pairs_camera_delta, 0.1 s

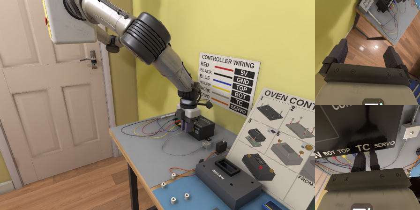R 128 100 827, 1 92 38, 49 33 -81, 14. L -36 -327 1135, 39 91 -12, -54 13 -83, 94. Base. Camera 460, -1 -92 -38

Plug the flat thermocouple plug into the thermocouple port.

R: position x=+4 y=-2 z=+3 rotation rx=+0.5 ry=+0.3 rz=-0.8 grip=-14 | L: position x=+1 y=+0 z=+0 | base forward=+0 left=+0 turn_left=+0.0
